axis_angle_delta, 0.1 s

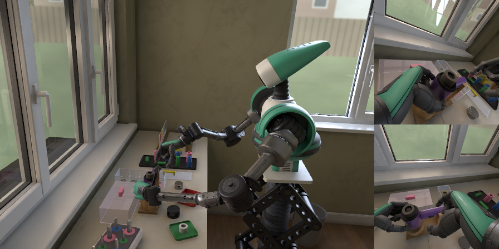R 525 12 950, 26 46 -85, 88 -48 0, 35, tips 15 12 124, 15 81 125, 6 44 74, -10 40 66, -21 39 59. L 564 98 873, -16 -87 -46, -98 18 0, 35, tips 15 -12 124, 15 -81 125, 6 -44 71, -10 -41 64, -21 -39 57. Base. Camera 274 1235 1563, 11 -94 -32, -99 -13 4

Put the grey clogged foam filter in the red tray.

right position: 1.7 3.5 2.6; rotation: 0.25 -0.10 0.96 2.9; gripper: 3.5; thumb: 0.0 0.0 0.0; index: 0.0 0.0 0.0; middle: 0.0 0.0 0.0; ring: 0.0 0.0 -0.1; little: 0.0 0.0 0.0
left position: -0.1 -0.1 0.0; rotation: 0.37 -0.22 -0.90 0.1; gripper: 2.0; thumb: 0.1 -1.2 -0.1; index: 0.1 1.2 -0.1; middle: 0.0 0.0 -0.3; ring: 0.0 0.0 -0.3; little: 0.1 -0.1 -0.2
base: 0.0 0.0 0.0
